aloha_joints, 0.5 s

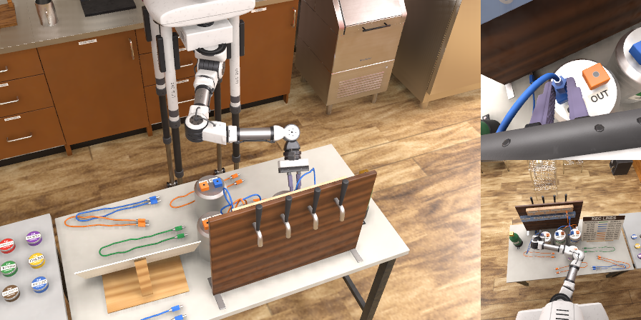R joints 33 85 -93 105 -143 87 88, 859 125 959, 71 -18 -68, -24 -97 0, 17. Torso joints 675. Base. Camera 2011 -556 2450, -66 26 -71, 36 93 1
[0.581, 1.476, -1.615, 1.841, -2.494, 1.514, 1.538, 0.16, 0.675, 0.000, 0.000, 0.000]

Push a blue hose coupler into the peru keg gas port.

[0.580, 1.453, -1.631, 1.815, -2.500, 1.486, 1.534, 0.00, 0.675, 0.000, 0.000, 0.000]
